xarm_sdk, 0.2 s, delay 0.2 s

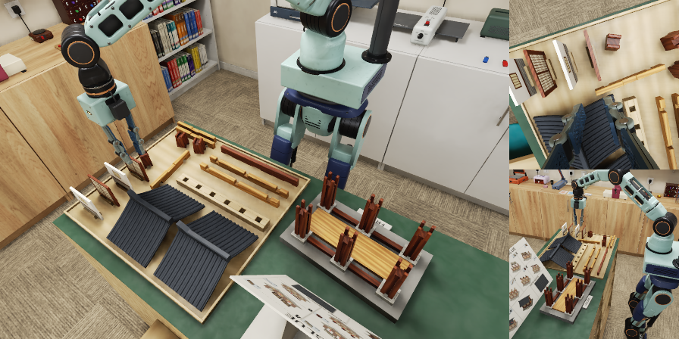R 598 -245 161, -1 1 -100, -100 3 1, 30. Base. Camera 877 382 691, -54 -43 -72, -58 81 -6
arm.set_servo_cartesian([598.0, -245.5, 160.9, 179.7, 0.6, -91.5])
arm.set_gripper_position(186)
base.move(0.0, 0.0, 0.0)

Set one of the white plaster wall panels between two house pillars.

arm.set_servo_cartesian([627.6, -312.4, 129.0, 180.7, 0.5, -90.7])
base.move(-0.2, 0.0, 0.0)
